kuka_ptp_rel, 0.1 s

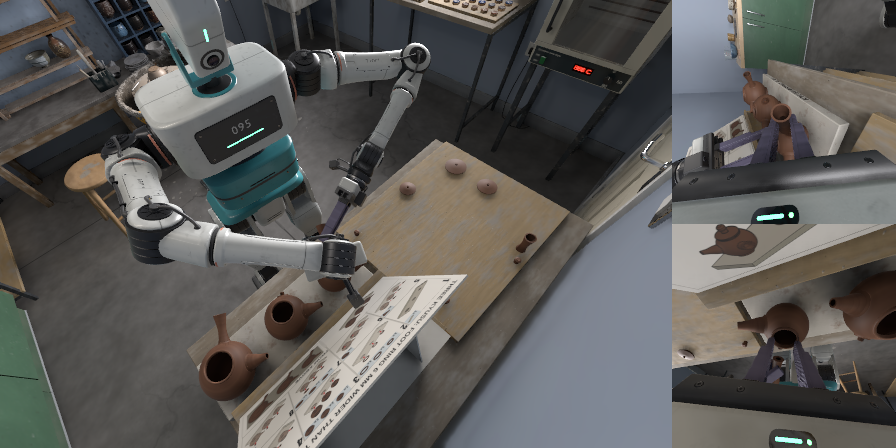R joints 103 3 -116 61 -43 84 66, 445 10 129, -40 13 -91, -31 -95 0, 36. L joints 77 68 -109 132 -94 7 -103, 367 45 118, 28 -86 -44, -29 36 -89, 21. Torso joints 370. Base. Camera 758 -133 836, -48 27 -84, 60 80 -9

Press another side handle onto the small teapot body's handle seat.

R: GRIP(36.0)
L: PTP_REL {A1 -0.61, A2 -0.13, A3 0.54, A4 -0.36, A5 0.82, A6 0.05, A7 -1.79}
L: GRIP(0.0)
